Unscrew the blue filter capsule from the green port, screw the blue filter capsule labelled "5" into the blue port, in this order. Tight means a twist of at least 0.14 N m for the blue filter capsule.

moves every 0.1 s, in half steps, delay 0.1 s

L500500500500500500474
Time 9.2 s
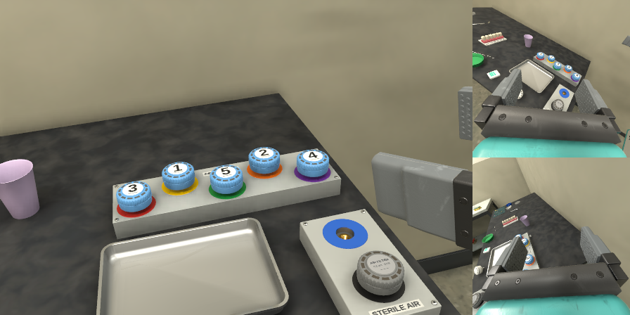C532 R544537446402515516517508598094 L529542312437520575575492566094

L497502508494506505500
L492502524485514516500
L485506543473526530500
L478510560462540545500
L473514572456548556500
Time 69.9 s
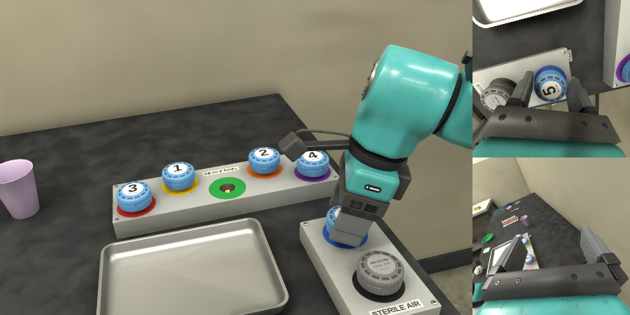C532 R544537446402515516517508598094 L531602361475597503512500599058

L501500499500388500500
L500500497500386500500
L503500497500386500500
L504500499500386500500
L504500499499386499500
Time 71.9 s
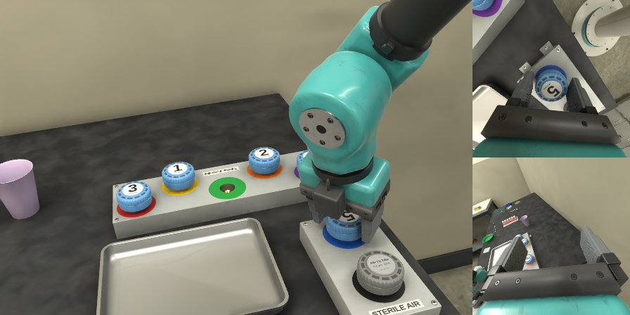C532 R544537446402515516517508598094 L532602362514597522584500446058

L497500500501424499500
L499502501500432500500
L499500501500440500500
L500498500501460501500
L500498500501482501460
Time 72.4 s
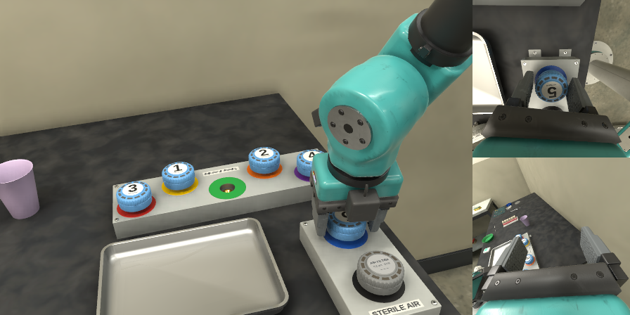C532 R544537446402515516517508598094 L531602362498597526600500508058

L501500501500512500460
L500502500500540500460
L500502500500558500490
L500502500499568501490
L500502500499572501490
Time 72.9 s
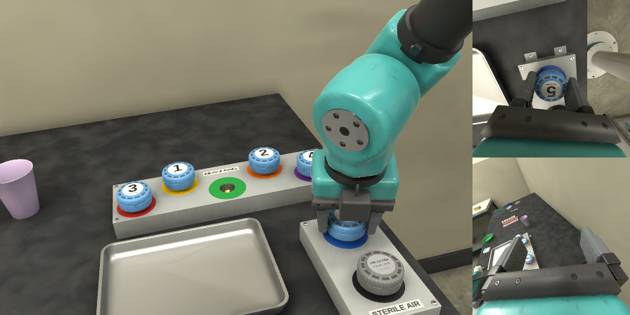C532 R544537446402515516517508598094 L532602362505597525598500480050

L501502499500582500500
L500502497499596501500
L500502497499606501500
L500502497499610501500
L500502497499614501500
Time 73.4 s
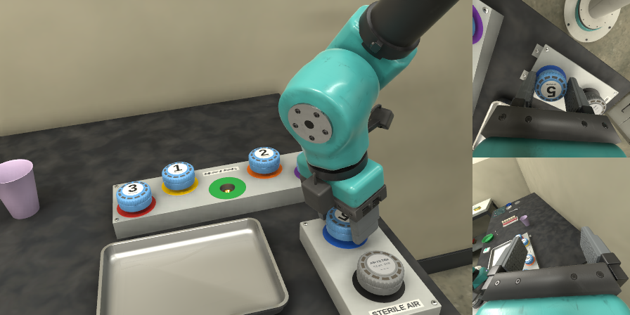C532 R544537446402515516518508598094 L532602361523597512547500412050

L497502497500614500500
L497502497500616500500
L497502497499616501500
L497502497499616501500
L496502498499616501500
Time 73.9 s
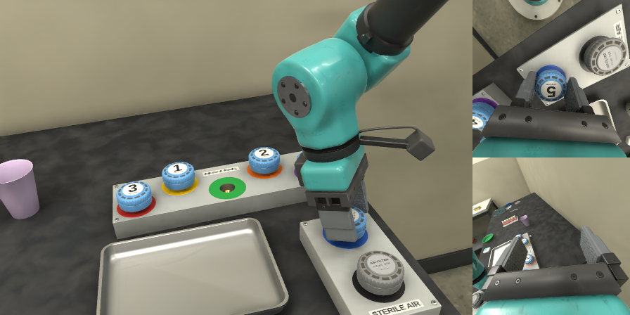C532 R544537446402515516517508598094 L532602360522597486444500417050

L496502498499614501500
L494502500499616501500
L494502500500614503500
L496502501500614503500
L494502502500614503500
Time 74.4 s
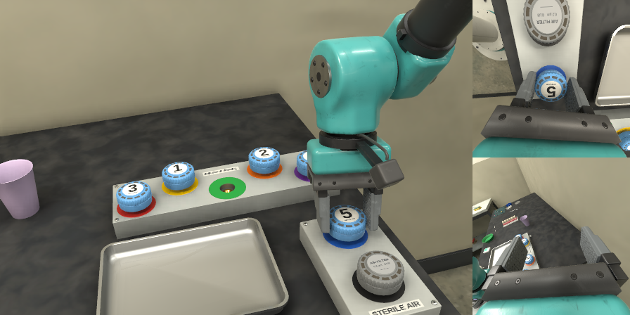C532 R544537446402515516517508598094 L531602360498597474401501511050

L494502502500614503500
L496502504501614501500
L496502504501616501500
L497500503501614501500
L498500504500614500500
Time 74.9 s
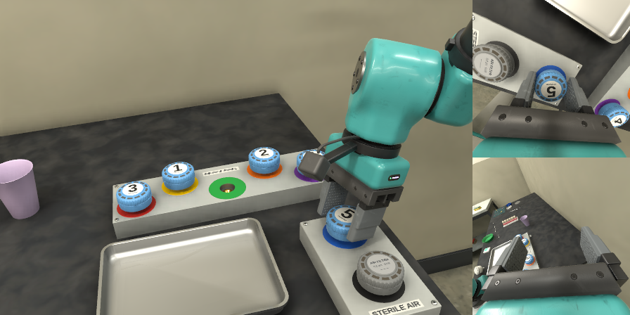C532 R544537446402515516517508598094 L531602361476597490464500593050

L498500504500604500500
L500500503501580501500
L500500503501550501500
L499500501500522500500
hold
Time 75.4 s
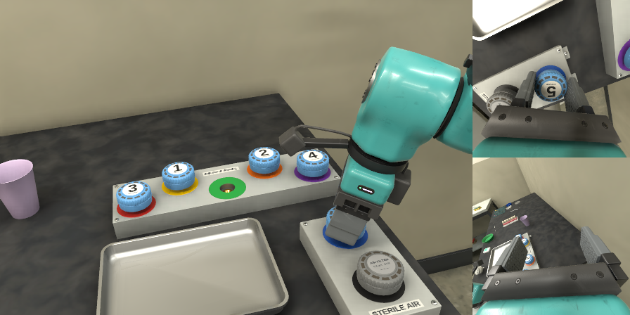C532 R544537446402515516517508598094 L531602361476597509537500593050

hold
L500500500500498500510
L500500500500492500508
L499500499500472500500
L499500499500450500500
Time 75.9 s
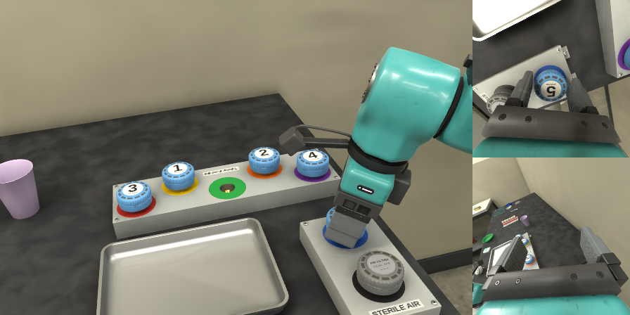C532 R544537446402515516517508598094 L531602361475597507529500596058

L500500497500420500500
L500500497500398500500
L500502497500390500500
L502502496500386500500
L503500497500386500500
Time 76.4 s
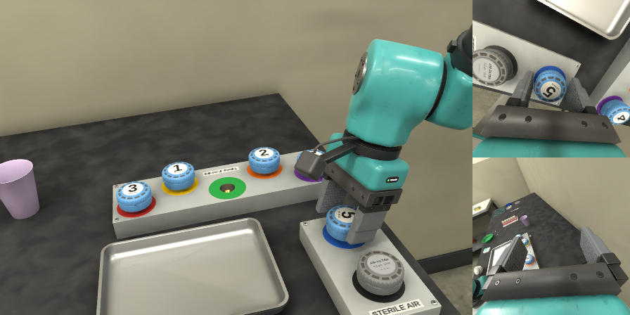C532 R544537446402515516518508598094 L531602360478597488451500587058

L504500499500384500500
L504500499499386499500
L503500500499388499500
L503500500500388500500
L503500500500388500500
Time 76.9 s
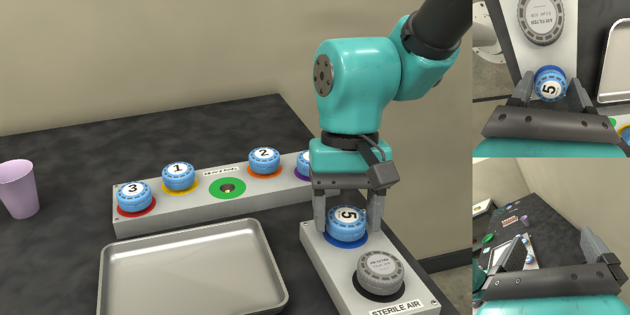C532 R544537446402515516518508598094 L531602360500597474400500497058

L503500500501386499500
L504502502501388499500
L503500503501390499500
L500500503501386499500
L500500503500388500500
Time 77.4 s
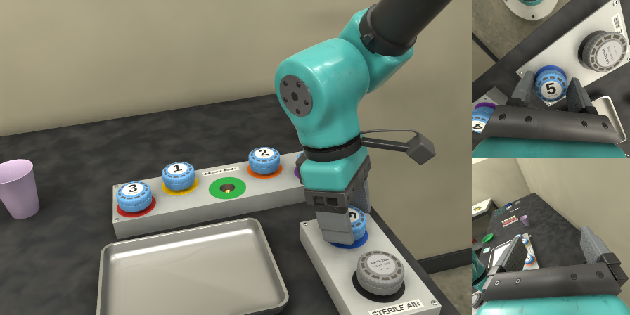C532 R544537446402515516517508598094 L532602361523597489456500410058

L500500503499388499500
L500498503501390499500
L499500501503388500500
L499500501501392499500
L497500503501396499500
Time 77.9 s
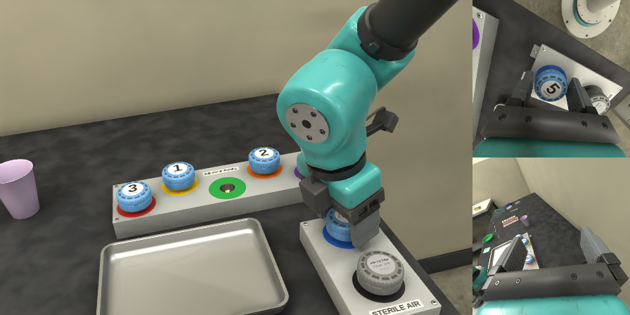C532 R544537446402515516517508598094 L532602361521597515558500419058

L499500501500408500500
L500500500500418500500
L497498500500424500500
L497500500500430500500
L499500501501442501500
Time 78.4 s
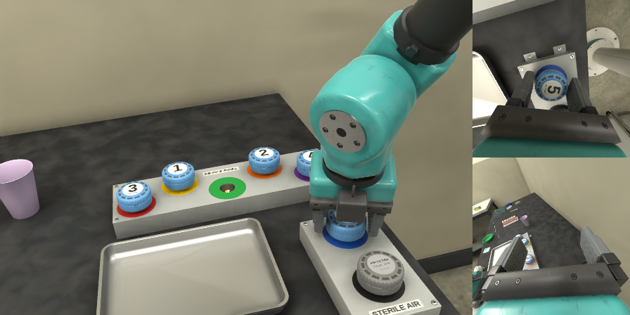C532 R544537446402515516517508598094 L531602362503597525599500488058

L500500500501462501500
L500500500500482500460
L500500500500510500460
L501500501500538500460
L500500500500558500490
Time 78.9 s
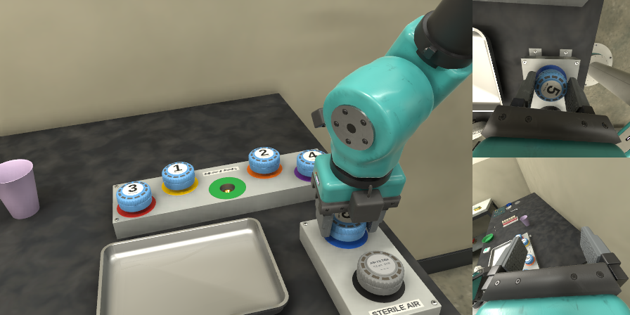C532 R544537446402515516517508598094 L532602362499597526600500503051

L500500500500570500490
L501500499500574500490
L501500499500582500500
L501500499499594501500
L501500499499602501500
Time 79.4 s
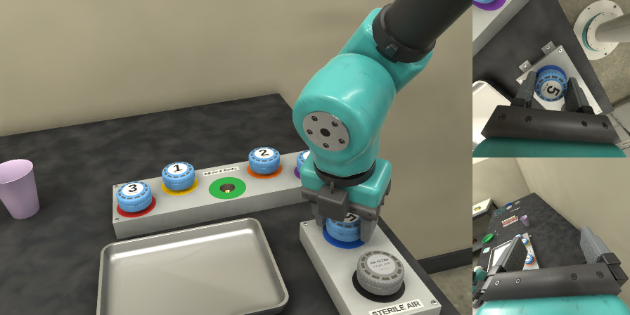C532 R544537446402515516518508598094 L532602362516597520578500437050

L500500497499608501500
L500500497499612501500
L500500497499614501500
L499500496499614501500
L499500496499616501500
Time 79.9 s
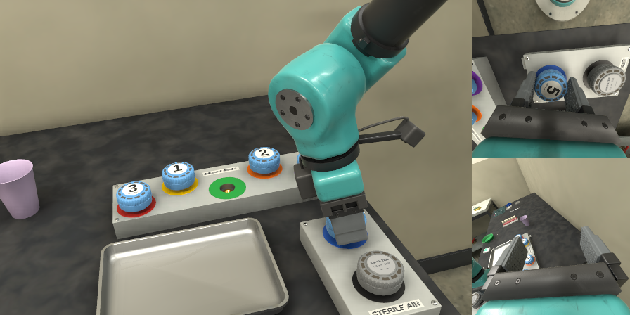C532 R544537446402515516518508598094 L532602361525597496485500401050

L497500497499614501500
L497500497499612501500
L497500497499612501500
L496500498499612501500
L496500498499612501500
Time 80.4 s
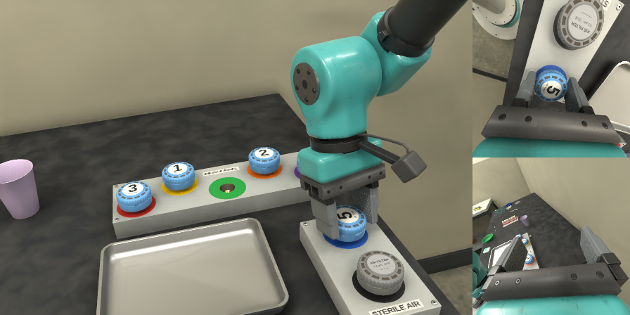C532 R544537446402515516517508598094 L532602360509597476405501468050

L496500498499612501500
L494500500500612503500
L494500500500612503500
L496500501500612503500
L496500501500612503500
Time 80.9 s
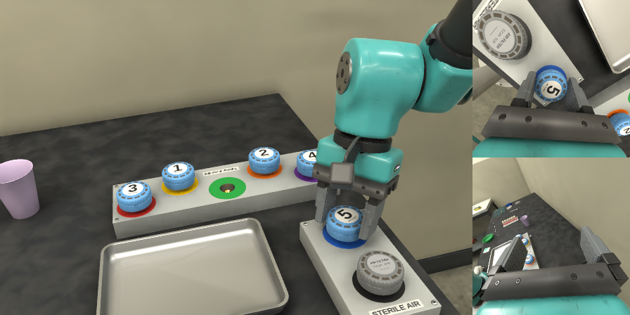C532 R544537446402515516517508598094 L531602360483597481428500569050

L496500501501612501500
L497500503500612500500
L499500501500602500500
L499500501500578500500
L499500501500552500500
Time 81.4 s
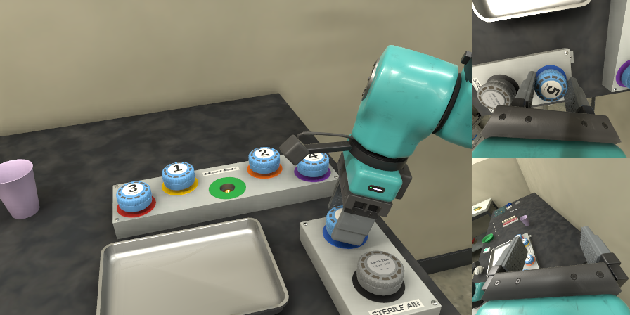C532 R544537446402515516517508598094 L531602361475597505520500598050

L499500501501524501500
hold
hold
L497500500500498500510
L497498500500492500508
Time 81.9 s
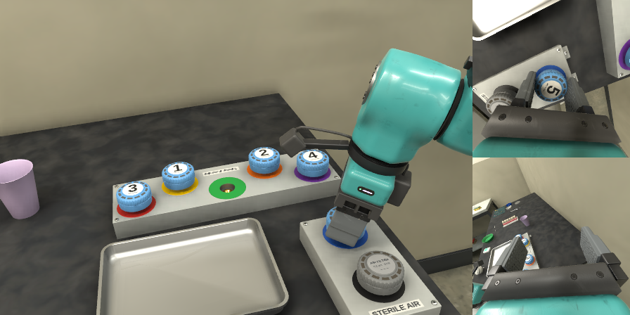C532 R544537446402515516517508598094 L531602361476597509536500593050

L499498499500474500500
L500500500500450500500
L499500499500420500500
L500500497500398500500
L503500497500390500500
